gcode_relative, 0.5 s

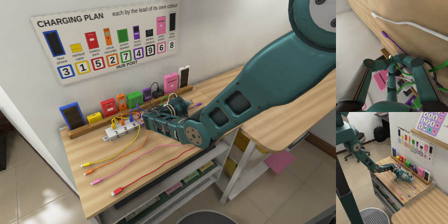R 514 -157 44, 47 -74 -48, 51 67 -54, 1, tips 0 -1 146, 11 6 151, -11 7 151. Base. Camera 10 283 592, 61 -42 -67, -55 -83 1

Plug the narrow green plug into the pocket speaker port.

G91 G1 X3.2 Y28.3 Z68.0 A13.8 B-8.3 C-7.4 S21.2
